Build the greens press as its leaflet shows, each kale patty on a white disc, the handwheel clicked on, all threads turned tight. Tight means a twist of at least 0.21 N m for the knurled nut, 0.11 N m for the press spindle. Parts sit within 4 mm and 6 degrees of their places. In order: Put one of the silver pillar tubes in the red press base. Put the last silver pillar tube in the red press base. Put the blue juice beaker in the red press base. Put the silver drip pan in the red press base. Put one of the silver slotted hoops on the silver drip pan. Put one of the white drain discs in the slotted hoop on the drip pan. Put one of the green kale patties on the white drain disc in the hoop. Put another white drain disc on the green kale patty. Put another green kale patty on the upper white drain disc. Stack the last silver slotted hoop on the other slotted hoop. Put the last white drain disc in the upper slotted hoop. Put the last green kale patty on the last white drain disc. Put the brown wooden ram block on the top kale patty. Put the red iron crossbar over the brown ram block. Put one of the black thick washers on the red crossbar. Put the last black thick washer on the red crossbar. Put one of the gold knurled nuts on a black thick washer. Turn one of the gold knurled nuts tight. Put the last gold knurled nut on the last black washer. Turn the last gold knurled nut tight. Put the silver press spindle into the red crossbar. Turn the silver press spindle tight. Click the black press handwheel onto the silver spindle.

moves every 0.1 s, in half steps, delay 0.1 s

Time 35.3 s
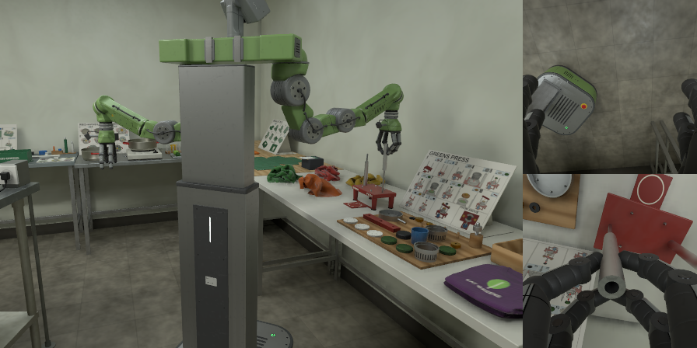C512 R647564673500600500442500582010t518488646i518514646m482505645r482495645e583524638 L334577669500600500476500597126t518574647i518426647m482426647r482574647e405540653

R500596498
R498586498
R498568498
R498546498
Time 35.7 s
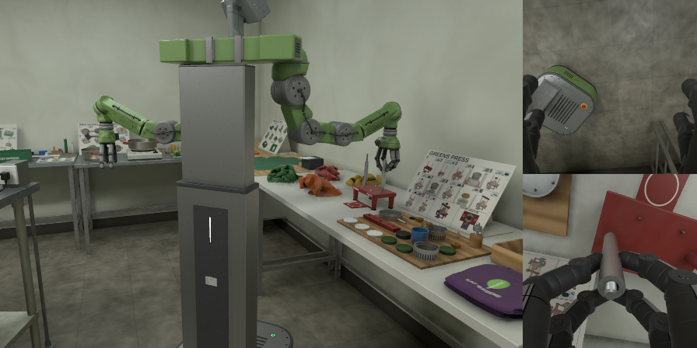C512 R647582673500600500442500582010t518488646i518514646m482505645r482495645e582538637 L334577669500600500476500597126t518574647i518426647m482426647r482574647e405540653

R500528498
R500512498
hold
hold
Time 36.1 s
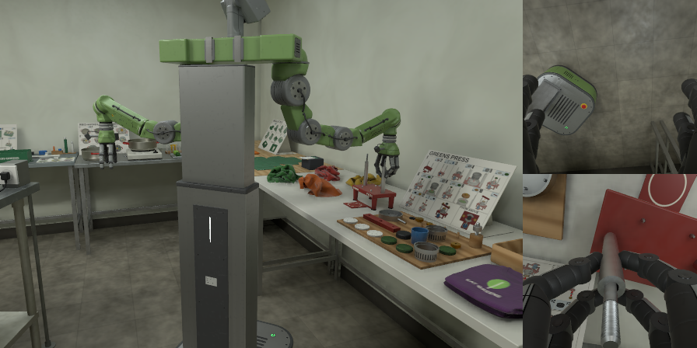C512 R647588673500600500442500582010t518488646i518514646m482505645r482495645e581542637 L334577669500600500476500597126t518574647i518426647m482426647r482574647e405540653

Rt500522489i499467482m500470480r500530480
Rt500508497i500488496m500489495r500511495
R500496498t500499500i500500501m500501500r500499500
R500494498t500499500i500501500
R498490498t500499499i500501499m500501499r500499499
R498482498t500499499i500502499m500501499r500499499
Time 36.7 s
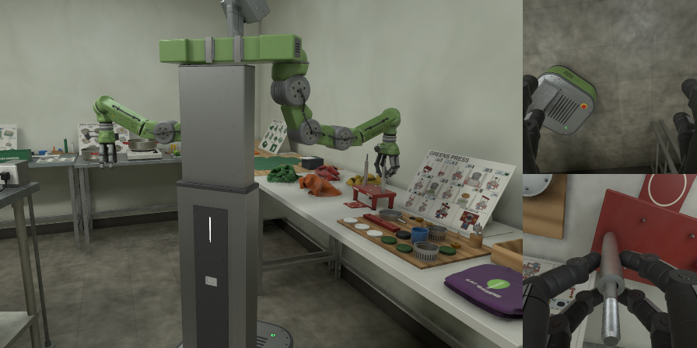C512 R647587673500600500442500582015t518486647i518516647m482507646r482493646e581542637 L334577669500600500476500597126t518574647i518426647m482426647r482574647e405540653

R497470494t500495500i500505500m500507500r500493500
R499456490t500487500i500512500m500516501r500484501
R500436484500502502500t500483500i500516500m500521501r500479501
R499420476500504502500t500482500i500518500m500523501r500477501
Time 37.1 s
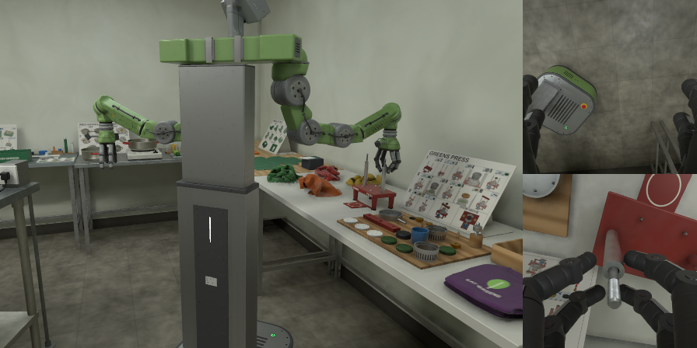C512 R647580672500600500442500582030t518478646i518523646m482516646r482484646e581539636 L334577669500600500476500597126t518574647i518426647m482426647r482574647e405540653

R498414464500506500500t500486500i500515500m500519500r500481500
R496426450500508500500t500493500i500509500
R497454428500512500500i500503500
R497488408498518502500
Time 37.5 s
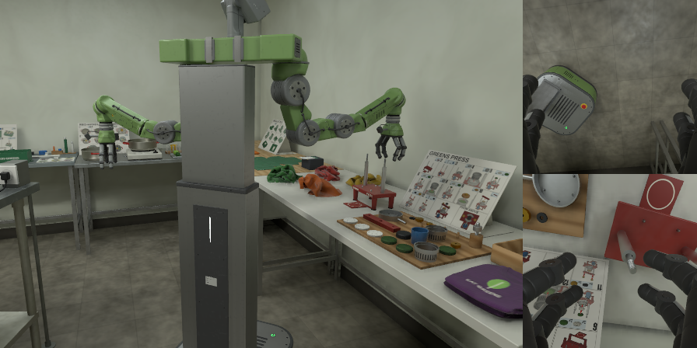C512 R646564664501600501447500584061t518462646i518539646m482537647r482463647e581529633 L334577669500600500476500597126t518574647i518426647m482426647r482574647e405540653

R495518390498522502500i500499500
R495538378500524500500
R494548372500526500500
R495550374498526502500
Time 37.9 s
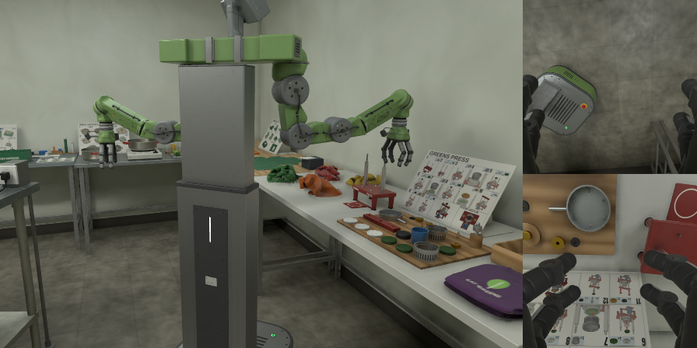C512 R646569641501600501461499592061t518462646i518539647m482538646r482462646e577532623 L334577669500600500476500597126t518574647i518426647m482426647r482574647e405540653

R495550376498526502500
R493552376498528500500
R493554374498530500500
R493552374498530500500
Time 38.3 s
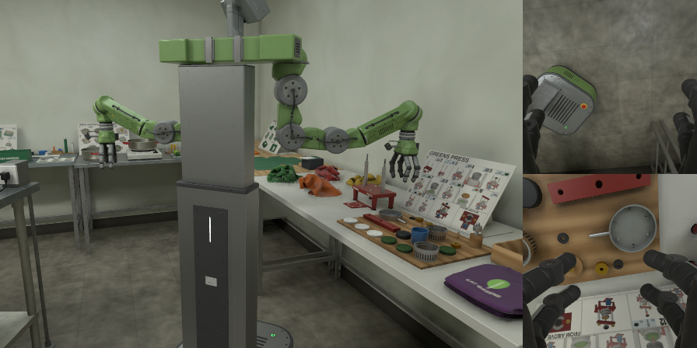C512 R645579616500600500479500598061t518462646i518539647m482538646r482462646e573541612 L334577669500600500476500597126t518574647i518426647m482426647r482574647e405540653

R493550376498528500500
R493550376500528500500
R491552376500528500500
R489550378498528500500
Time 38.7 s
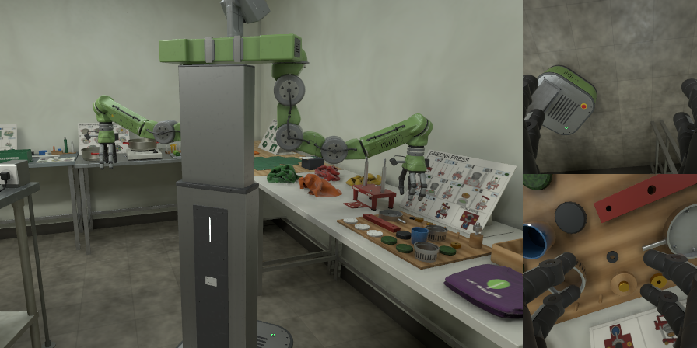C512 R644590590500600501500499600061t518462646i518539647m482538646r482462646e571549602 L334577669500600500476500597126t518574647i518426647m482426647r482574647e405540653

R490548386498526498500
R492544398498522498500
R493544422498518500500
R493544446498512500500
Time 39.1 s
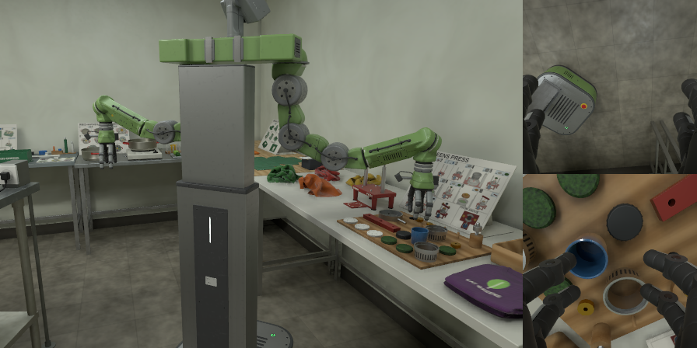C512 R642600567500600501517499598061t518462646i518539647m482538646r482462646e571554593 L334577669500600500476500597126t518574647i518426647m482426647r482574647e405540653

R497536472498506498500
R499526488
R500514496
R500504500500502500500
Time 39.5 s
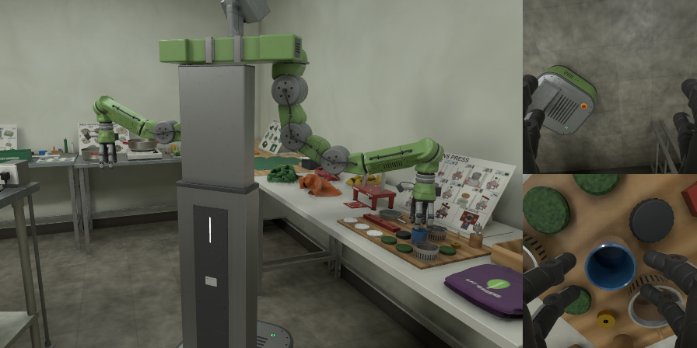C512 R641607561500600500521500598061t518462646i518539647m482538646r482462646e571556591 L334577669500600500476500597126t518574647i518426647m482426647r482574647e405540653

hold
R500498500500500500500
R498504500t500503500i500497500m500497500r500503500
R500520502t500505500i500495500m500495500r500505500
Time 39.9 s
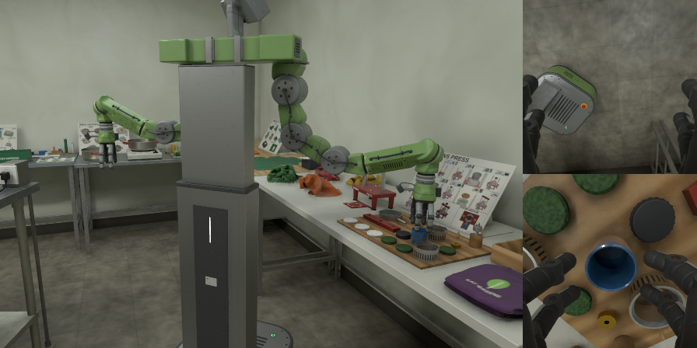C512 R642607561500600500522500598061t518462646i518539647m482538646r482462646e571557590 L334577669500600500476500597126t518574647i518426647m482426647r482574647e405540653

R500536502i500495500
R500532502t500505500i500495500m500495500r500505500
R500518500t500504500i500495500m500495500r500505500
R500506500t500504500i500495500m500495500r500505500
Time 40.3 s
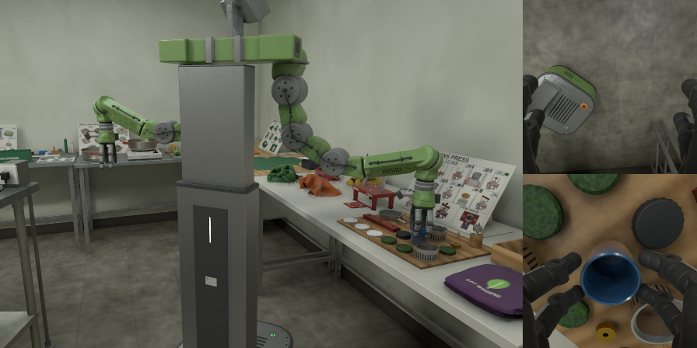C512 R642613562500600500522500598050t518468646i518533647m482533647r482467647e571558591 L334577669500600500476500597126t518574647i518426647m482426647r482574647e405540653

Rt500504500i500495500m500495500r500505500
Rt500504500i500495500m500495500r500505500
Rt500504500i500495500m500499500r500505500
Rt500502500i500495499m500495499r500505499
Rt500506498i500489497m500489497r500511497
Rt500511497i500482495m500482495r500517495
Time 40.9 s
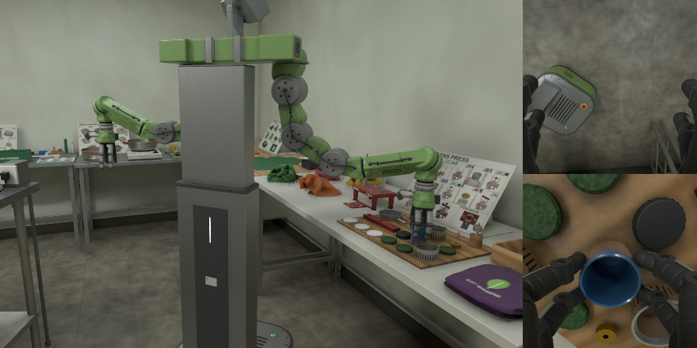C512 R642614562500600500522500598042t518472647i518529647m482530647r482471647e571559591 L334577669500600500476500597126t518574647i518426647m482426647r482574647e405540653

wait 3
R500498502
hold
R500498502
hold
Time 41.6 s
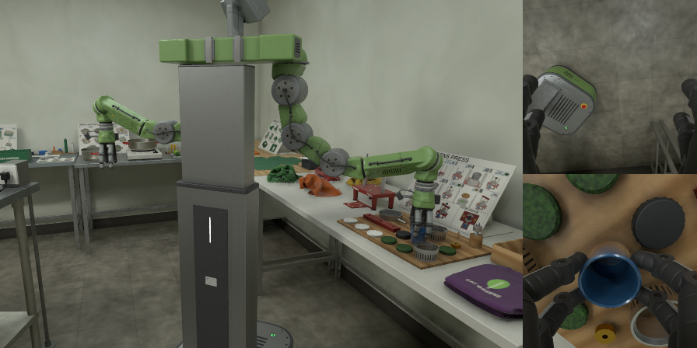C512 R642614562500600500522500598039t518472646i518528646m482527646r482472646e571559591 L334577669500600500476500597126t518574647i518426647m482426647r482574647e405540653

hold
R498488500
R498474502
R499454506
R496444517
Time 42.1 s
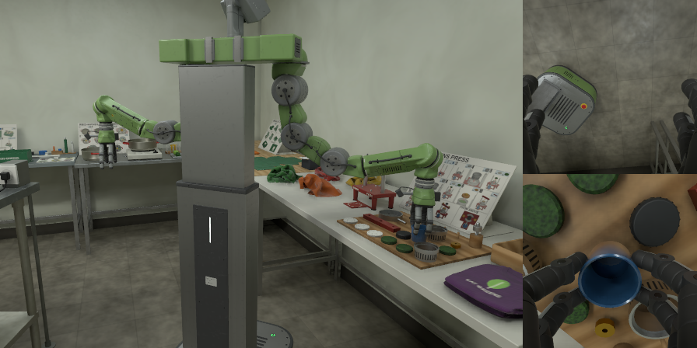C512 R642610562500600500522500598039t518472646i518528646m482527646r482472646e571558591 L334577669500600500476500597126t518574647i518426647m482426647r482574647e405540653

R491446543500496500500
R484458570500494502500
R478468597500492502500
R476474614500490500500
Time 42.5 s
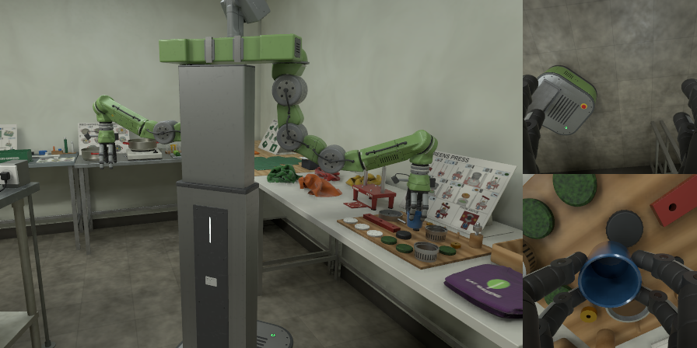C512 R639600572500600500519500598039t518472646i518528646m482527646r482472646e569556594 L334577668500600500476500597126t518574647i518426647m482426647r482574647e405540653

R473476624500488500500
R473476628500486502500
R473476628502484502500
R473476628502482502500
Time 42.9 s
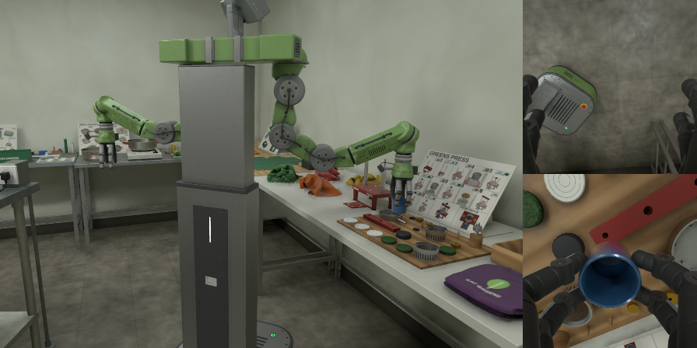C512 R634595597500600499510501599039t518472646i518528646m482527646r482472646e562557604 L334577669500600500476500597126t518574647i518426647m482426647r482574647e405540653

R473478626502482502500
R473478626500480502500
R471476626502480502500
R471476626502480502500
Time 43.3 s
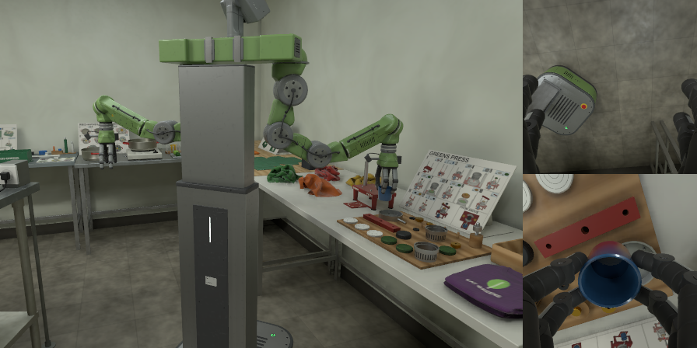C512 R628590623500600499497501600039t518472646i518528646m482527646r482472646e557555611 L334577669500600500476500597126t518574647i518426647m482426647r482574647e405540653

R473476626502482500500
R475478626502482500500
R475482626502482500500
R473488624502482502500
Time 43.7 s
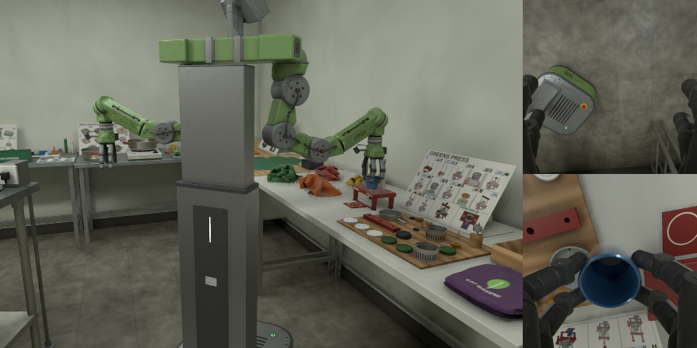C512 R622586649500600499484501599039t518472646i518528646m482527646r482472646e557552619 L334577669500600500476500597126t518574647i518426647m482426647r482574647e405540653

R474494616502484502500
R478498601502488500500
R482500583502490500500
R486500566502492500500
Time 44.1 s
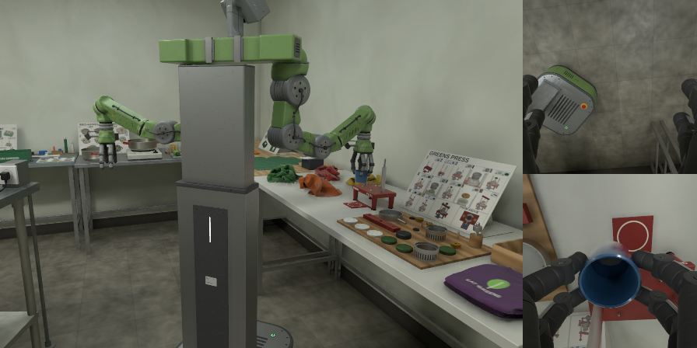C512 R617585673500600499474501597039t518472646i518528646m482527646r482472646e559550629 L334577669500600500476500597126t518574647i518426647m482426647r482574647e405540653

R491498545
R495498527502498500500
R497498510
hold
